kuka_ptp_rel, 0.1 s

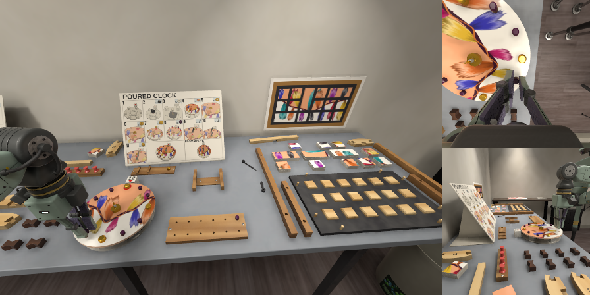R joints -106 104 76 109 -108 -98 81, 518 339 941, 0 -1 -100, -100 -5 0, 9. Torso joints 614. Base. Camera 245 -2 1363, 83 -2 -55, -2 -100 0

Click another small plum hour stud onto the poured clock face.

PTP_REL {A1 -0.01, A2 -0.12, A3 0.10, A4 -0.16, A5 0.17, A6 0.00, A7 0.21}
GRIP(0.0)
